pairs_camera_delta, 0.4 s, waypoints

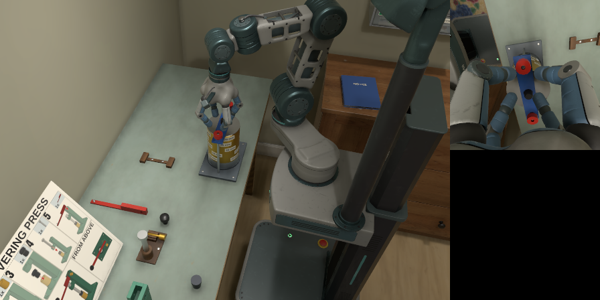R -17 -95 1232, -1 69 72, -38 -67 63, 46, tips 0 -32 157, 33 0 157, 0 33 157, -33 0 157. Base. Camera 1878, 0 -69 -73

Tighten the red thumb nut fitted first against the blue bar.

position x=+8 y=-30 z=+21 rotation rx=+0.5 ry=-37.5 rz=-39.9 grip=+1 thumb thumb_x=+0 thumb_y=+0 thumb_z=-1 index index_x=+0 index_y=+0 index_z=+0 middle middle_x=+0 middle_y=+1 middle_z=+0 ring ring_x=+0 ring_y=+0 ring_z=+0 | base forward=+0 left=+0 turn_left=+0.0
